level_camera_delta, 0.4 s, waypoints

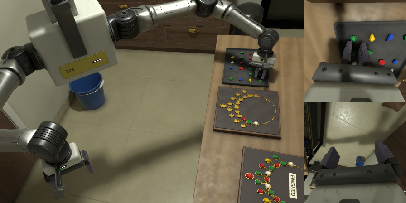R -322 688 367, 0 100 0, -92 0 -40, 94. L 394 917 941, -11 97 -24, -90 0 43, 20. Camera 1742, -9 74 67, 99 13 0

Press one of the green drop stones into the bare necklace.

R500500500 L500500500500500500482
